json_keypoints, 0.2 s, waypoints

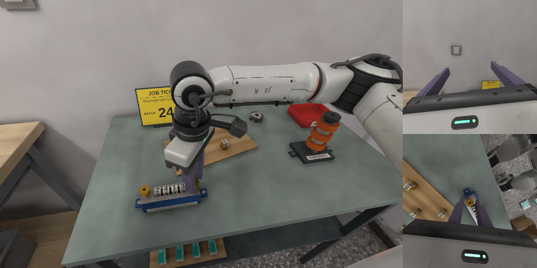R 393 -98 68, 0 0 -100, -71 71 0, 33. L 480 262 462, 94 -32 -7, -30 -93 22, 128. Base. Head -20 41. Camera 149 -29 450, 70 -26 -66, -34 -94 0
{"right": {"points": [392.8, -98.5, 188.1, 412.0, -116.6, 68.1, 374.5, -79.2, 68.2]}, "left": {"points": [366.7, 300.6, 470.1, 457.7, 193.3, 478.3, 502.2, 330.5, 445.1]}, "base": [0.0, 0.0, 0.000], "head": [-0.348, 0.723]}

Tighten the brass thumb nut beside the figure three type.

{"right": {"points": [392.7, -98.9, 188.3, 400.6, -105.3, 68.3, 386.0, -91.6, 68.3]}, "left": {"points": [366.2, 301.4, 469.3, 457.3, 194.1, 477.5, 501.7, 331.3, 444.3]}, "base": [-0.4, 0.0, 0.000], "head": [-0.347, 0.723]}
